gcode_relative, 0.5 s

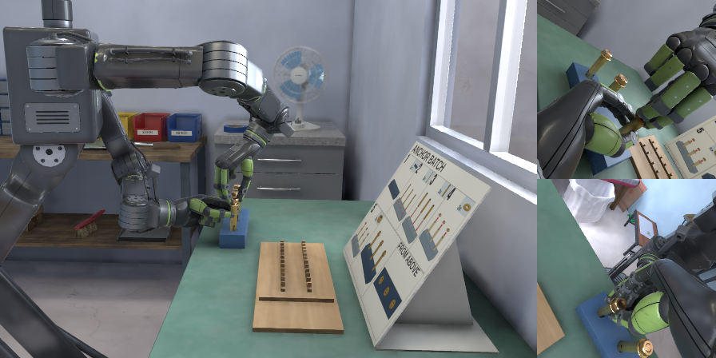R 401 -129 117, -3 0 -100, -96 -27 3, 10, tips 15 33 124, 25 60 126, 7 56 125, -10 42 56, -22 41 51. L 395 -128 79, 89 -44 -14, -44 -90 0, 12, tips 16 -32 124, 23 -59 126, 7 -59 125, -10 -43 56, -22 -42 51. Base. Camera 186 -1312 441, 24 94 -23, 97 -24 2

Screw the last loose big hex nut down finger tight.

T1 G91 G1 X-1.1 Y-2.7 Z-0.5 A-1.5 B-0.4 C-54.5 S0.0
T2 G91 G1 X-0.2 Y-0.3 Z0.0 A0.0 B0.0 C0.0 S0.0
